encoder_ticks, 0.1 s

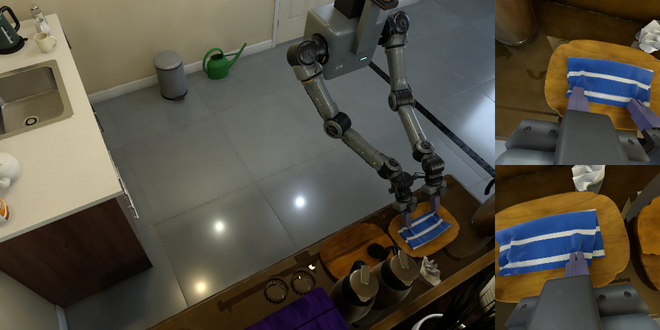R joints 39 -11 -21 42 14 -47 11, 725 -59 876, 59 -1 -81, 0 -100 1, 2. L joints 38 -6 -22 52 8 -58 16, 728 83 913, 56 0 -83, 0 -100 0, 0. Torso joints 523. Base. Camera 1019 -1033 2276, -52 29 -81, 46 89 2
2489,1925,1808,2523,2208,1508,2178,2,2482,1977,1800,2635,2135,1393,2226,0,523,0,0,2048

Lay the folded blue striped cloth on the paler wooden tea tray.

2484,1927,1812,2532,2202,1504,2176,0,2480,1977,1800,2637,2136,1392,2226,0,523,0,0,2048
